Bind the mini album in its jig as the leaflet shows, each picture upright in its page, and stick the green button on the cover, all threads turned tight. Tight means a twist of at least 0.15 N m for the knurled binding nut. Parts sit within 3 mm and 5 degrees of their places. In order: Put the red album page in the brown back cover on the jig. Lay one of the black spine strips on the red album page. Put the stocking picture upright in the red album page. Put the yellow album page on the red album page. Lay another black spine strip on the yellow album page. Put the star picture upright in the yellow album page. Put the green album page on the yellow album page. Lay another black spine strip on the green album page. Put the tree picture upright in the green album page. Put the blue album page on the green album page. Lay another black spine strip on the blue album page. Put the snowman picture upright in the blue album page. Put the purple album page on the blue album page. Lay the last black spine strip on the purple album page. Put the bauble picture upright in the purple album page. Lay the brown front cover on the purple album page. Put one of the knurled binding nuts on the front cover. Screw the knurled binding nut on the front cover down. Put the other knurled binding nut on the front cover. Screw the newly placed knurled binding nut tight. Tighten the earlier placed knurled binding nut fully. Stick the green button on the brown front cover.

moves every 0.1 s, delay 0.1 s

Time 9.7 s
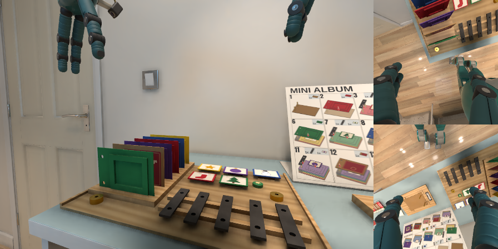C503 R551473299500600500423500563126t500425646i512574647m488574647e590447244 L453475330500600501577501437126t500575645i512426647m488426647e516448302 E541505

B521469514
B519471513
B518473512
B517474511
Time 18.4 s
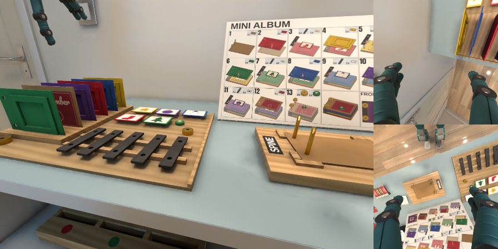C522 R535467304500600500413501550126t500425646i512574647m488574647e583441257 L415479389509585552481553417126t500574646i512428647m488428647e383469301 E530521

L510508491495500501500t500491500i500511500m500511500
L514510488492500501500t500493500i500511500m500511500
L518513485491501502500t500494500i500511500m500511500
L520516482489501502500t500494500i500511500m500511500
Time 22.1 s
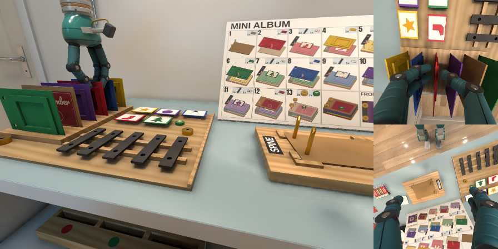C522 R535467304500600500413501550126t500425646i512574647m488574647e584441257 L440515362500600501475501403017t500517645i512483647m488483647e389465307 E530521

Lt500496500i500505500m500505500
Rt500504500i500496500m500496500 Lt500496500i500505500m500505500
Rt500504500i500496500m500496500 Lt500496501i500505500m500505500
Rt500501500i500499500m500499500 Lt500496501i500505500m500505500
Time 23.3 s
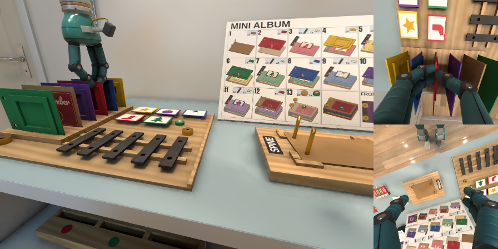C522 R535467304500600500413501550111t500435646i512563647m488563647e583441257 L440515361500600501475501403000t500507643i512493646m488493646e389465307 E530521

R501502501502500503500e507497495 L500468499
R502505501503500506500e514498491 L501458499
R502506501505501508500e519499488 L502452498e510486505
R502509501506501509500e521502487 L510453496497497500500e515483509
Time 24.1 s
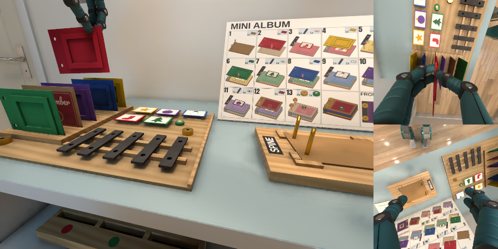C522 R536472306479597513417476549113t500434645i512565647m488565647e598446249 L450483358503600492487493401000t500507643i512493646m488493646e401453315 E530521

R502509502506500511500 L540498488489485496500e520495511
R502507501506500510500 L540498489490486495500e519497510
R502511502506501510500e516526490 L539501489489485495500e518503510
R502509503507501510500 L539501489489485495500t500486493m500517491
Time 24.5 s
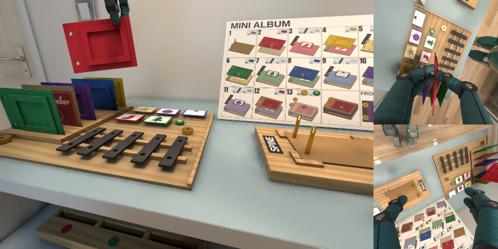C522 R536475307466592520421460547113t500434645i512565647m488565647e604452245 L465482353511597480506479402000t500507643i512493646m488493646e408452318 E530521

R502511502506500511500 L539502488489485495500
R502508502507500511500 L539500488490485495500
R502509502506501510500 L538501488489485496500
R502509502506501510500 L538501488489486495500
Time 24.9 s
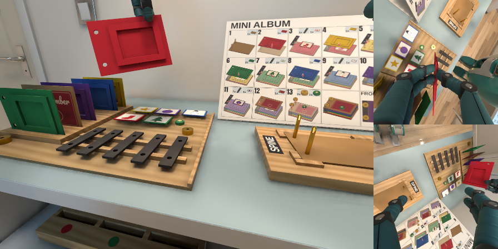C522 R537480308451581531431442542113t500434645i512565647m488565647e611465238 L485482347525591468528462412000t500507643i512493646m488493646e417455323 E530521

R501509502505500509500 L539501488489486495500
R501506501504500506500 L539501488489485495500
R501503501503500504500 L538500488489485495500
R500502500 L538500488489485495500
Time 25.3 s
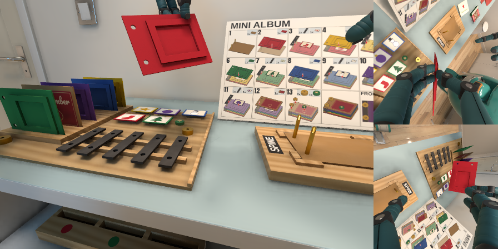C522 R537482309442573537438431539113t500434645i512565647m488565647e614472234 L503482342539583461543446428000t500507643i512493646m488493646e423458325 E530521

L538501488490485495500
L538501488490485495500
R500500500 L537501488490485496500
L533501489490487496500i500517491
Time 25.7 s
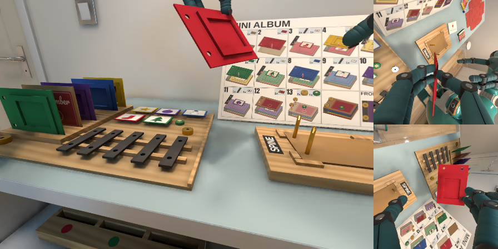C522 R537483309441572537439430538113t500434645i512565647m488565647e614472234 L520483337553574459553433448000t500507643i512493646m488493646e427462327 E530521

L528501491492490496500
L519500495495493497500
L511500496497495498500
L505500498
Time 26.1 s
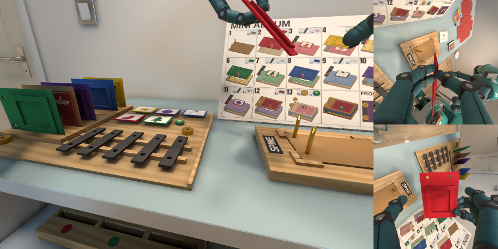C522 R537483309441572537439431538113t500434645i512565647m488565647e614472234 L531483333562568460556426463000t500507643i512493646m488493646e430464328 E530521

hold
hold
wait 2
R497503503500500501500 Lt500486494
R494507505501500501500
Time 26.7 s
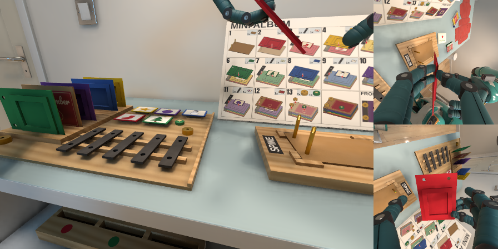C522 R537483309441572537439430538113t500434645i512565647m488565647e614472234 L532483333563567461556426464000t500507643i512493646m488493646e430464328 E530521

R490512508502500502500
R487514510502500502500
R489513509
R492509506501500501500
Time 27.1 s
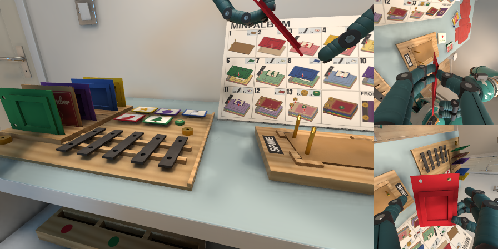C522 R532488313439570538441428536113t500434645i512565647m488565647e612476237 L532483333563567461557426464000t500507644i512493646m488493646e430464328 E530521

R496505503
hold
hold
hold
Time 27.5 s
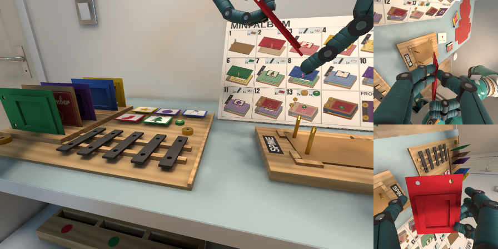C522 R531490314439569539441427536113t500434645i512565647m488565647e611478238 L532483333563567461556426464000t500507644i512493646m488493646e430464328 E530521

Rt500510500i500492500m500492500
Rt500513500i500488500m500488500
Rt500508500i500498500m500498500
Rt500501501i500500501m500500501
Rt500503501i500498501m500498501
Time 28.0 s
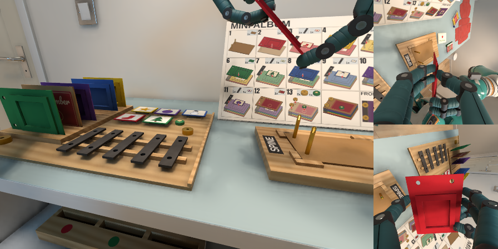C522 R531490314439569539441427536099t500442646i512559647m488559647e611478238 L532483333563567461556426464000t500507644i512493646m488493646e430464328 E530521

Rt500505501i500495501m500495501 Lm500518490
Rt500506500i500495500m500495500
Rt500507500i500495500m500495500
hold
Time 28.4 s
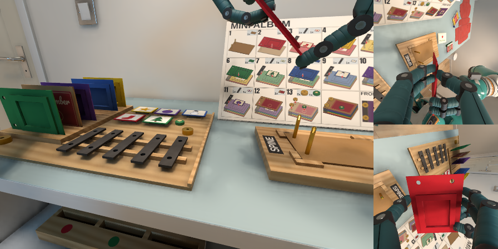C522 R531490314439569539441427536095t500444646i512557647m488557647e611478238 L532483333563567461557426464000t500507644i512493646m488493646e430464328 E530521

Ri500495500m500495500
Rt500507500i500494500m500494500
hold
hold
Lt500493497i500509496m500509496
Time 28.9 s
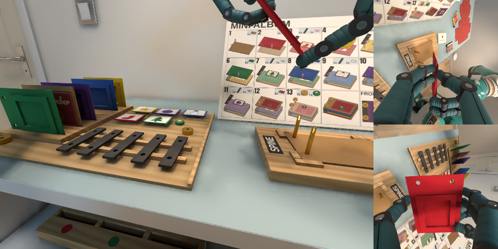C522 R531490314439569539441427536095t500443645i512556647m488556647e611478238 L532483333563567461557426464000t500508644i512493646m488493646e430464328 E530521

Lt500499500i500501500m500500501
Lt500501500i500498500m500498500
Lt500503500i500497500m500497500
Lt500504499i500497499m500497499
Lt500509500i500492500m500492500
Lt500517501i500484500m500484500
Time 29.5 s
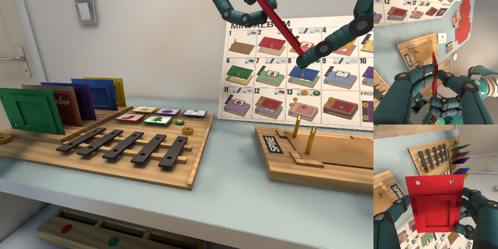C522 R531490314439569539441427536095t500443645i512556647m488556647e611478238 L532483333563567461556426464004t500511644i512490646m488490646e430464328 E530521

Lt500523501i500477500m500477500
Lt500526501i500474500m500473500
Lt500527500i500472500m500472500
Lt500528500i500472500m500472500
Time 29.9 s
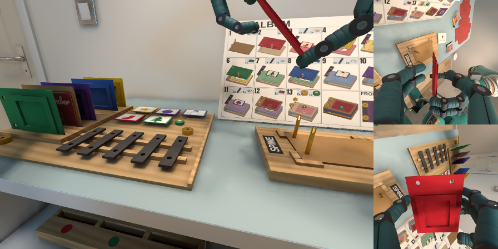C522 R531490314439569539441427536095t500443645i512556647m488556647e611478238 L532483333563567461556426464057t500538646i512464647m488464647e430464328 E530521

Lt500521500i500477500m500478500
Lt500513499
hold
hold
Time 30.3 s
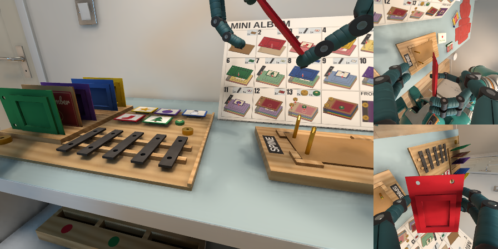C522 R531490314439569539441427536095t500443645i512556647m488556647e611478238 L532483333563567461556426464108t500563646i512438647m488438647e430464328 E530521

Lt500501500
hold
hold
R501500500499501499500 L498498501
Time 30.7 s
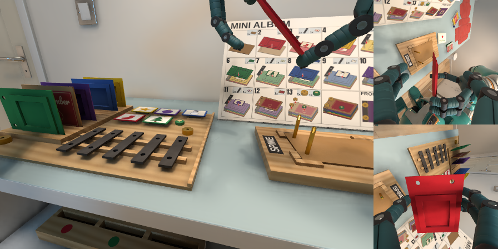C522 R531490314439569539441427536095t500443645i512556647m488556647e611478238 L532483333563567461556426464110t500564645i512437647m488438647e430464328 E530521

R502501500499502499500 L495495503
R504503500498504499500 L491494504501502501500
R506505499495507498500 L485494503503505502500
R508507499493510498500 L483498500506508502500
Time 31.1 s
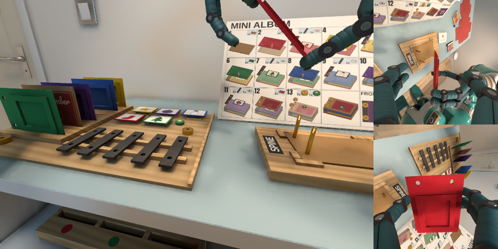C522 R532491314442571540442429541095t500443645i512556647m488556647e612477237 L529481334562568460556427462110t500564645i512437647m488438647e429464327 E530521

R510508500492513497500 L483505496508511503500
R512509500491514496500 L485512493510514504500
R513510500491514496500 L487513491510515504500
R513510500491515497500 L488514490510514504500
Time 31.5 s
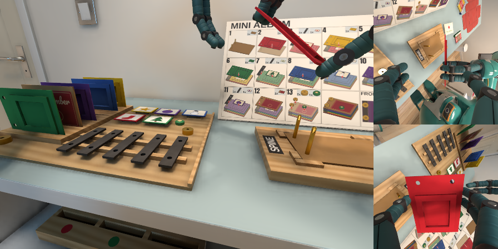C522 R538495314455580540450440562095t500443645i512556647m488556647e612473237 L521484332549577459550436441110t500564645i512437647m488438647e427462327 E530521

R512510500491515496500 L488514490510514504500
R512509499490514496500e498488503 L487514490510514505500e498495499
R512510500490514496500 L487515491510514505500
R513510500491515496500 L487514490510514504500
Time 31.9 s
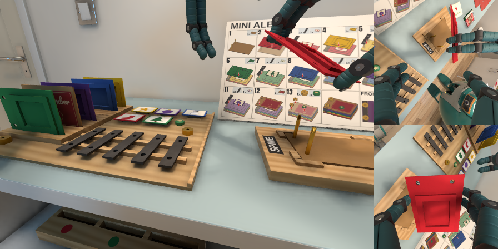C522 R544500314468587537463453580095t500443645i512556647m488556647e611469238 L515491327536585462539450423110t500564645i512437647m488438647e426461327 E530521

R512511500491515496500 L487514490510514504500
R512509500491514496500 L487513490511514504500
R512510501490514496500 L487514490511514504500
R512510501490515497500 L487514490510514504500
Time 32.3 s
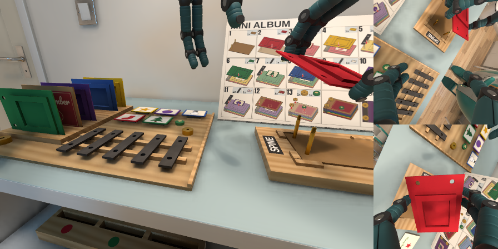C522 R550505314481594529480467592095t500443645i512556647m488556647e609467241 L508497323523593470523465409110t500564645i512437647m488438647e424461326 E530521

R512510500491515497500 L487514490510515504500
R513510500491514496500 L488514490510514504500
R513510501491514496500 L487514490510514504500
R512510501491515496500 L487515490510514505500
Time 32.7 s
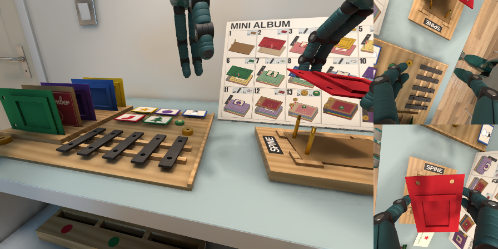C522 R555509314491598519500481598095t500443645i512556647m488556647e606466244 L502503319512597481503480402110t500564645i512437647m488438647e423461326 E530521

R512510500490515496500 L487515490510514505500
R511510500491513496500 L487516489510514504500
R510508501493511497500 L487519489510514504500
R507506501495508498500 L489524491508512503500
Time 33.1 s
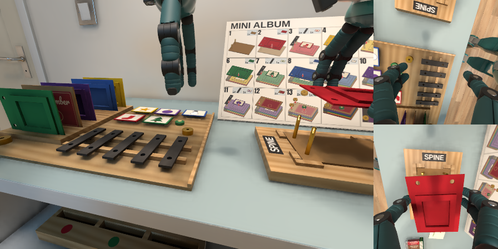C522 R560514313499600507519494598095t500443645i512556647m488556647e603465248 L496511315503600494483495402110t500564645i512437647m488438647e421462325 E530521

R505503500497505499500 L492528494506509502500
R503502500498503499500 L495526497504505502500
L498518498
L500510500
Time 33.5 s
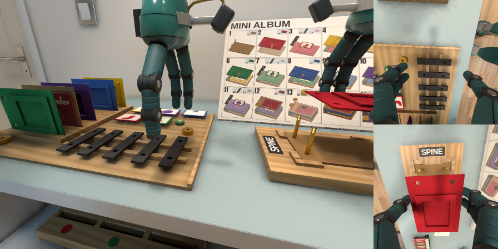C522 R562515313501600503524497597095t500443645i512556647m488556647e602465249 L494521313500600500474500403110t500564645i512437647m488438647e421466325 E530521

L500504500
hold
hold
R498503500
R495507501499500499500
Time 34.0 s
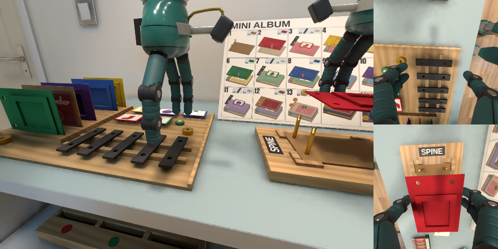C522 R562515314501600503524497597095t500443645i512556647m488556647e602466249 L494522313500600500474500403110t500564645i512437647m488438647e421467325 E530521

R491512502497499499500
R489515502496499499500
R491515501e492503507
R495513501499500499500
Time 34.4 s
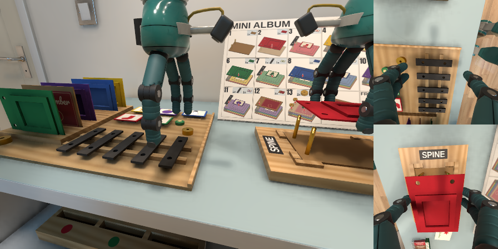C522 R558520314502600499523501597095t500443645i512556647m488556647e598468252 L494522313500600500474500403110t500564645i512437647m488438647e421467325 E530521

R497509501
R499507500
R501504500
R501503500
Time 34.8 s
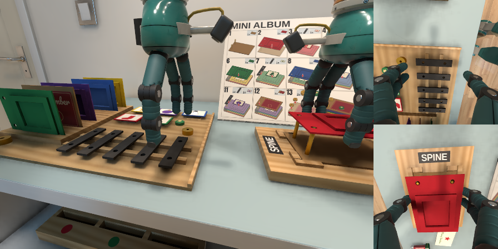C522 R557524314503600498523501597095t500443645i512556647m488556647e597469253 L494522313500600500474500403110t500564645i512437647m488438647e421467325 E530521

hold
hold
hold
R500501500
hold
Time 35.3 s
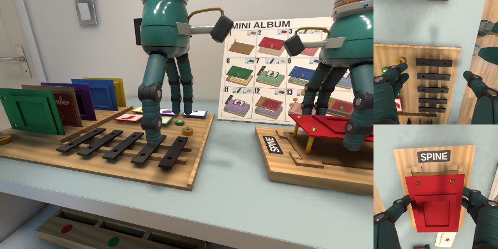C522 R557525314503600499523501597095t500443645i512556647m488556647e597469252 L494522313500600500474500403110t500564645i512437647m488438647e421467325 E530521

R500502500
R500502500
R500503500
R500503500
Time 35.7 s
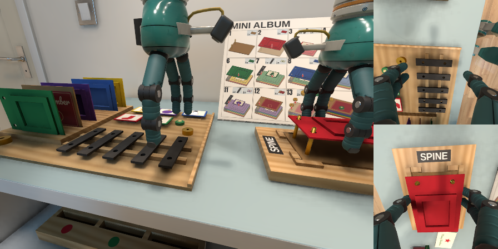C522 R557526314503600499523501597095t500443645i512556647m488556647e597470252 L494522313500600500474500403110t500564645i512437647m488438647e421467325 E530521

hold
hold
hold
R500503500 L501503500
R500506500 L501508501
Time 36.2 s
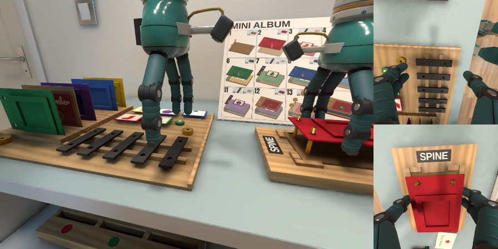C522 R557527314503600499523501597095t500443645i512556647m488556647e597470252 L494523313500600500474500403110t500564645i512437647m488438647e421467325 E530521

R500510500 L501515502
R500512500 L502519503
R500510500 L502522502
R500507500 L501521501
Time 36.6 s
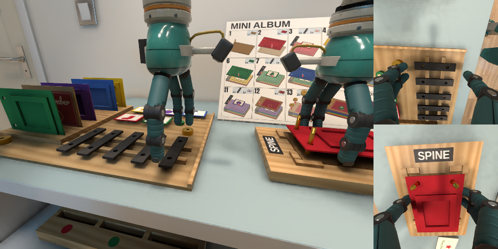C522 R557531314503600498523501597095t500443645i512556647m488556647e597473252 L494529314500600500474500403110t500564645i512437647m488438647e421470326 E530521

L500516500
L500510500e499501500
L500505500
hold
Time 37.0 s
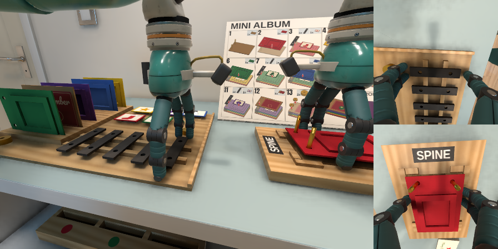C522 R557532314503600499523501597095t500443645i512556647m488556647e597473252 L495536314500600500474500403110t500564645i512437647m488438647e422473326 E530521

hold
Rt500506501i500497501m500497501 Lt500495500i500503499m500503499
Rt500502500i500499500m500499500 Lt500494500i500511499m500510499
Rt500499500i500501500m500501500 Li500510500m500504500
Rt500498500i500502500m500502500 Li500505500m500506500
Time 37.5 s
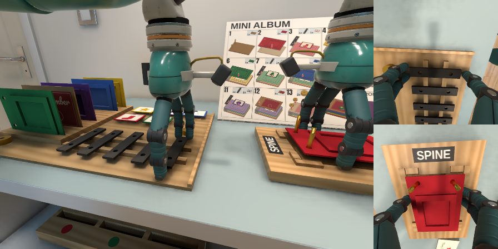C522 R557532314503600499523501597096t500443645i512556647m488557647e597474252 L494536314500600500474500403099t500560645i512444646m488444646e421473326 E530521

Rt500497500i500503500m500503500 Lt500501501m500502501
Rt500496500i500505500m500504500 Lt500497501i500504500m500505500
Rt500493500i500509500m500507500 Lt500492502i500506501m500506501
Ri500506500 Lt500491501i500506501
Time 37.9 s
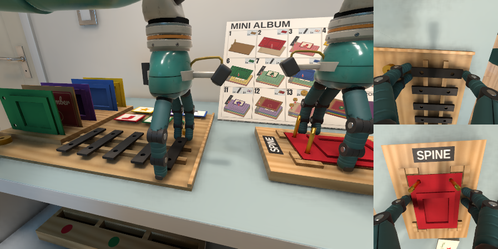C522 R557532314503600499523501597104t500439645i512560647m488560647e597474252 L494536314500600500474500403097t500560646i512446646m488446647e421473326 E530521

Lt500489501i500509501m500508501
Lm500508500
hold
hold
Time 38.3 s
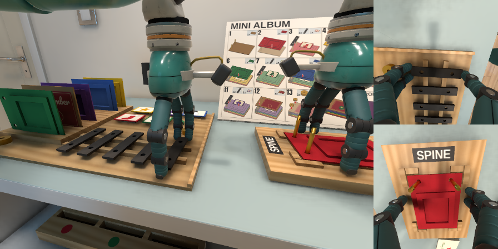C522 R557532314503600499523501597114t500434645i512565647m488565647e597474252 L494536314500600500474500403095t500559646i512446647m488447647e421473326 E530521

hold
R500495500 L500495500
R500489500 L500488500
R500478500 L500477500
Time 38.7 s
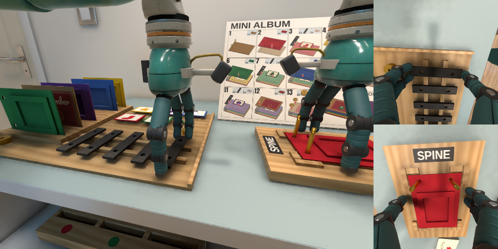C522 R557530314503600499523501597114t500434645i512565647m488565647e597472252 L494533314500600500474500403095t500559646i512446647m488448647e421472326 E530521

R501468498 L502468500
R506461490500498500500 L512462500
R512461480500494501500 L525463501
R519467469500491501500e525482476 L540474501499499500500
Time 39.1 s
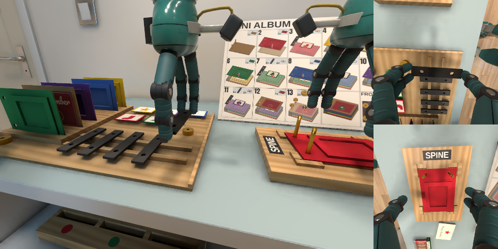C521 R556509312503600499519500598114t500434645i512565647m488565647e598460251 L496513316500600500474500403095t500559646i512446647m488448647e424461328 E530521

R524476462500489501500e530485468 L550487502
R526481458499487501500 L554497503
R526484456499487501500 L554501503
R526485456500487501500 L553502502500499500500
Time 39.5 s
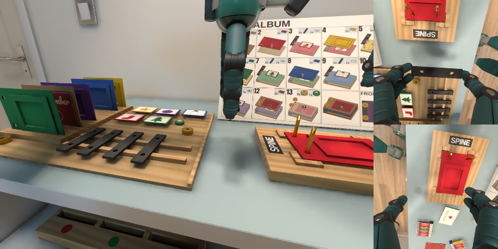C522 R569506295502600500503500600114t500434645i512565647m488565647e611460238 L520515316500600500475499403095t500559646i512446647m488448647e445466329 E530521

R525486458500487501500 L552503502
R522488463499489501500 L546503502
R518490470499491500500 L538503503
R512493479499494500500 L526502502
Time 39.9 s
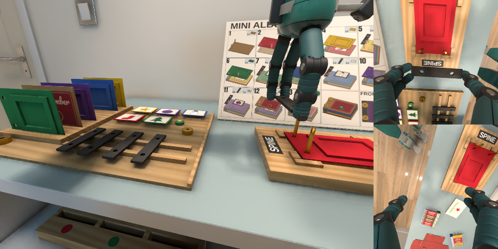C522 R580499276500600501484499599114t500434645i512565647m488565647e623457216 L543516317499600499476499403095t500559646i512446647m488448647e470467325 E530521

R507496487499496500500 L515501501
R503498494 L507500501
hold
hold
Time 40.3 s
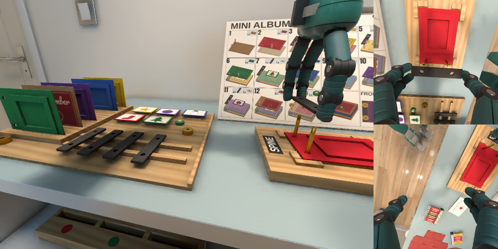C522 R582498272500600500480500598114t500434645i512565647m488565647e624457212 L547516317500600500476500403095t500559646i512446647m488448647e474467324 E530521

hold
hold
L501504500500500499500
L501509500e498502500
L501513501e499504500
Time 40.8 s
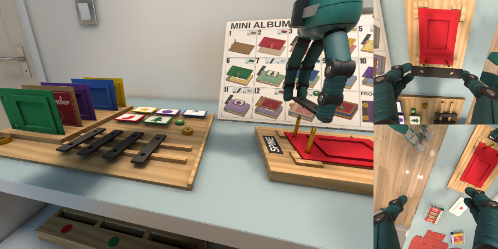C522 R582498272500600500480500598114t500434645i512565647m488565647e624457212 L547518317501600500476500403095t500559646i512446647m488448647e474468324 E530521

L502514501500500499500e499506500
L501513500
L500507500
L500505500
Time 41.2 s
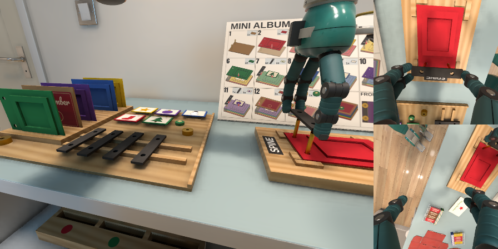C522 R582498272500600500480500598114t500434645i512565647m488565647e624457212 L548523317501600500476500403095t500559646i512446647m488448647e473470324 E530521

L500504500
hold
L500501500
hold
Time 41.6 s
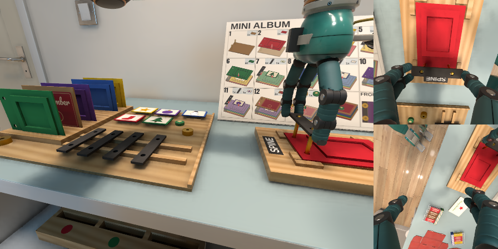C522 R582498272500600500480500598114t500434645i512565647m488565647e624457212 L548525317501600500476500403095t500559646i512446647m488448647e473471324 E530521

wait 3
L501501500
L501502500
L500503500
L500503500
L500503500
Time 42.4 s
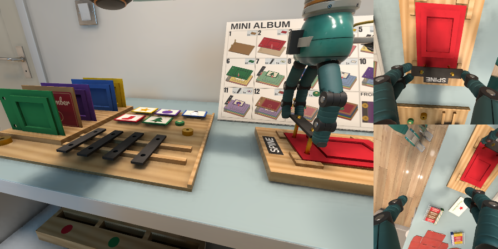C522 R582498272500600500480500598114t500434645i512565647m488565647e624457212 L548525317501600500476500403095t500559646i512446647m488448647e473472324 E530521

hold
hold
hold
L500503500
L500506500
